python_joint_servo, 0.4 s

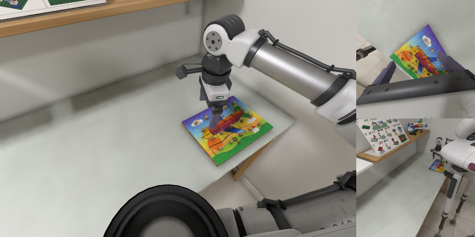R joints 95 106 -69 126 115 -97 -51, 552 -162 144, 0 0 -100, 100 -5 0, 110. Torso joints 480. Base. Camera 245 -14 506, 62 -11 -77, -18 -98 0
arm.servo_j([1.651, 1.844, -1.205, 2.199, 2.008, -1.691, -0.897])
arm.gripper.move(0.110)
torso.move(0.480)
base.move(0.000, 0.000, 0.000)

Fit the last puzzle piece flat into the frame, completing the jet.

finish()
